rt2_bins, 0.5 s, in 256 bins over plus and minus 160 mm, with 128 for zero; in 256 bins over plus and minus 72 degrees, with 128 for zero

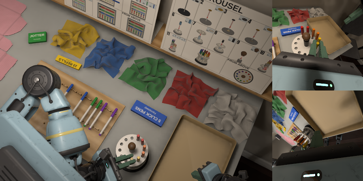R 625 -159 170, -10 51 -86, -11 -86 -50, 0. L 481 14 170, 84 -18 -51, -20 -98 1, 10. Base. Camera 380 -150 1163, 25 33 -91, 80 -60 0

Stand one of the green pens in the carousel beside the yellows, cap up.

0 128 128 128 128 128 128 254 128 128 126 127 127 128 198 128 128 128
